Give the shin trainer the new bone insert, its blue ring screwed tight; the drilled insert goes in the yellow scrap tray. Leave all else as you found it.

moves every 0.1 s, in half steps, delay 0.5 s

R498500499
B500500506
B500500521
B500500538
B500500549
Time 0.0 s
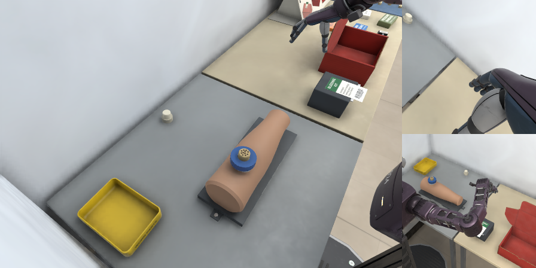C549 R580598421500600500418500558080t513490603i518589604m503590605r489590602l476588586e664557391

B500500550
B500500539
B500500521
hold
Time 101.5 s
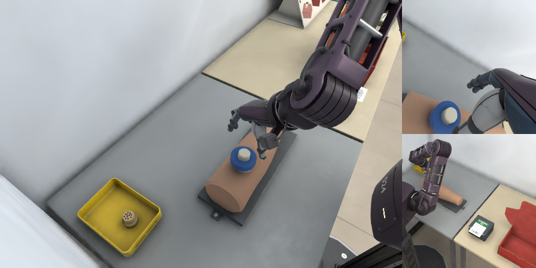C549 R524595331499600500444500583078t512494605i520584606m506585605r492534555l482533549e576517356

hold
hold
hold
hold
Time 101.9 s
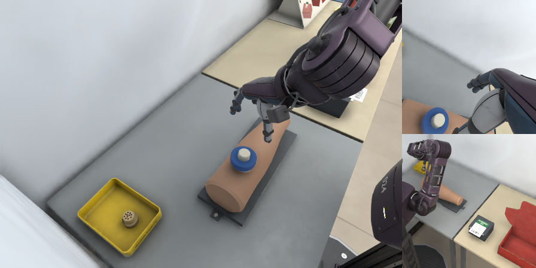C549 R524586331500600500444500583077t512494604i520584606m506585606r492534555l482533550e581514355

R498500499
hold
hold
hold
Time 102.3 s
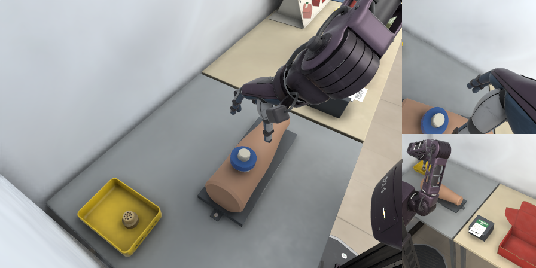C549 R524586331500600500444500583077t512494604i520584606m506585606r492534555l482533550e581515355

hold
hold
hold
hold
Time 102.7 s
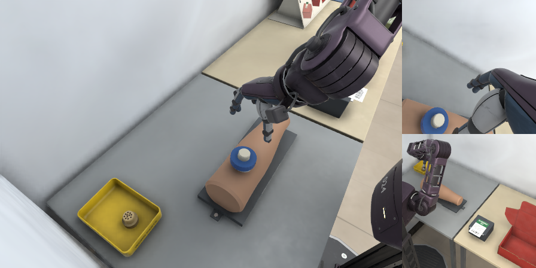C549 R524587331500600500444500583077t512494604i520584606m506585606r492534555l482533550e581515355

hold
hold
hold
hold
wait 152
done
